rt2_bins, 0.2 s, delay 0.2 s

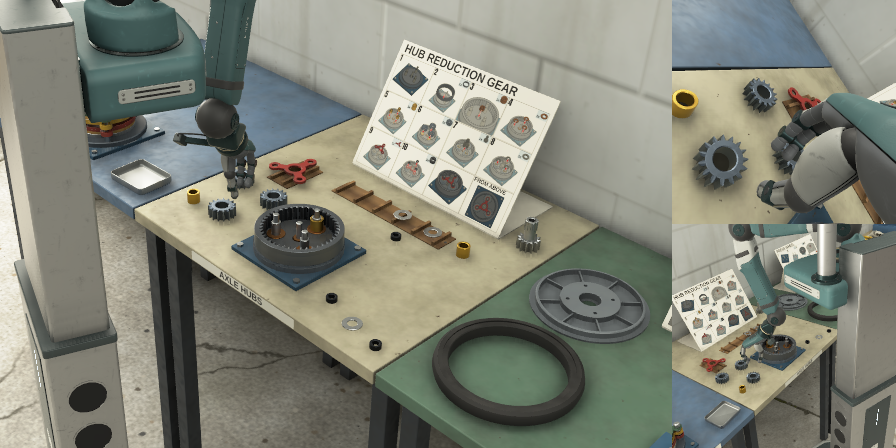R 307 261 76, 1 -2 -100, 70 72 -1, 33, tips 15 22 124, 24 71 125, 7 71 125. Base. Camera -263 -1368 1084, 37 76 -54, 91 -42 3

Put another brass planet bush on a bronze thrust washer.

0 109 154 122 127 127 149 166 128 128 128 128 128 128 128 128 128 128 128 128
